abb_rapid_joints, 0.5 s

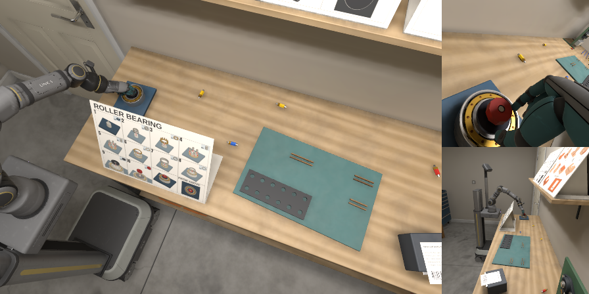R joints 21 28 13 96 -55 41 101, 561 -162 955, 17 5 -98, 34 -94 1, 21, tips 13 17 104, 12 64 105, 6 37 62. Torso joints 543. Base. Camera 166 -772 1871, 32 18 -93, 37 -93 -5
MoveAbsJ [21.1,28.2,13.2,96.1,-55.4,41.0,100.9], vmax, fine, tool0;
g_MoveTo 20.8;
Set_thumb [13.0,16.8,104.4];
Set_index [12.5,63.6,105.2];
Set_middle [5.5,36.9,61.9];
Set_torso [543.5];
Set_base [0.0,0.0,0.0];

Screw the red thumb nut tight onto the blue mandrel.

MoveAbsJ [21.8,32.9,14.2,89.0,-54.7,43.0,98.0], vmax, fine, tool0;
g_MoveTo 11.1;
Set_thumb [12.8,16.7,104.4];
Set_index [12.5,61.6,105.2];
Set_middle [5.5,36.9,61.2];
Set_base [-0.1,0.0,0.0];
